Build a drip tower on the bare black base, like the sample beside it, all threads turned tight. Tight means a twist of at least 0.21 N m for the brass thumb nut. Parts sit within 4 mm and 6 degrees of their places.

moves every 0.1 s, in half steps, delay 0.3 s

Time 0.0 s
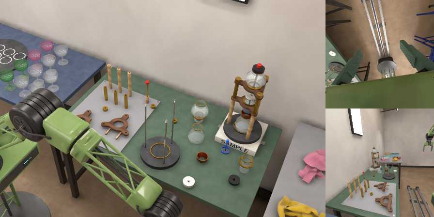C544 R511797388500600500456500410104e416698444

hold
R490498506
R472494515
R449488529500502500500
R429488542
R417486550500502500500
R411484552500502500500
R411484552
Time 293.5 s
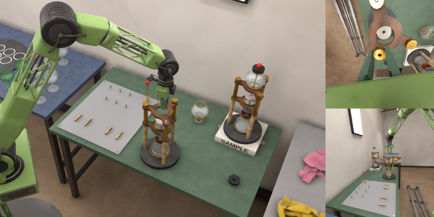C544 R513797557501600499528501596027e417675531

R500516490498494500500
hold
hold
hold
hold
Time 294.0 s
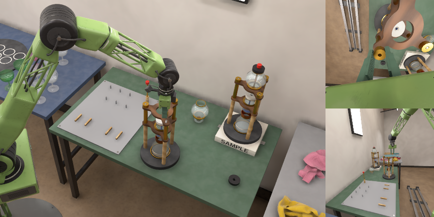C544 R514800548501600499510501600027e418675527

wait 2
R508512492
R512526486
R512534488
R504528494
R500524498
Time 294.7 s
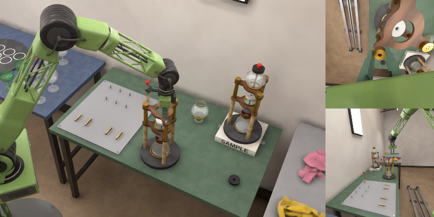C544 R514801547501600499509501600027e419675527

R500522498
R500524498
hold
hold
R498512498
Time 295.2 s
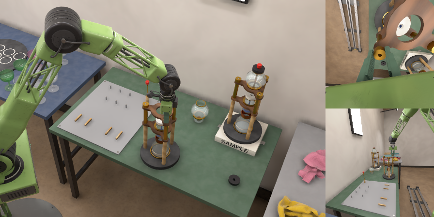C544 R516806546502600499510501600027e422677527

R498500500
R496488502
R494474504
R490470510502500498500
R488476512
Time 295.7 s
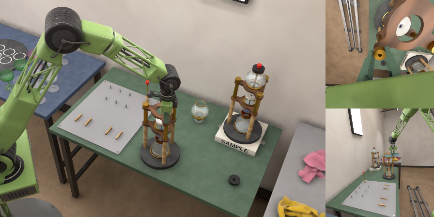C544 R515806546501600499510501600027e421677526

R492486508
hold
R500500502
hold
hold
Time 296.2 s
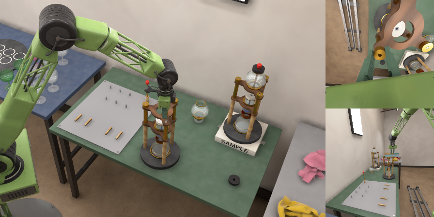C544 R513800548502600500510500600027e417674526

hold
hold
R508510490
R514522482
R512532486
R504532496
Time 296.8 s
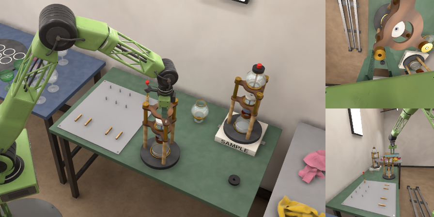C544 R514801547502600500510500600027e418675526

R500528500
R500522500
R500512500
hold
hold
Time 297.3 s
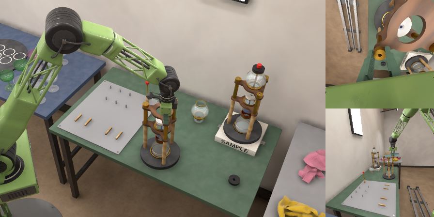C544 R515809546502600500510500600027e423678526

R500504500500534500500
R500504500502568500500
R500504500502580500500
R500504500502582500500
R500504502502582498500
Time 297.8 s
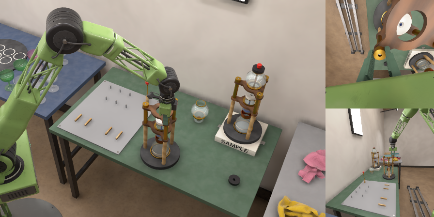C544 R515809546502600500533500594027e423678526

R500504502502582498500
R500504500504584498500
R500504500504584498500
R500504500504582498500
R500504500504582498500
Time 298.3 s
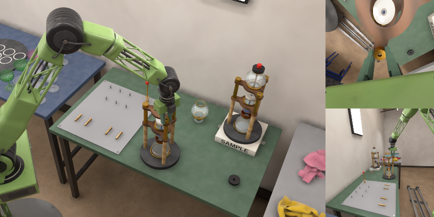C544 R515809546502600499589499546027e423678527

R500504500504582498500
R500504500502582498500
R500504500502584498500
R500504500502584498500
R500504500502582498500
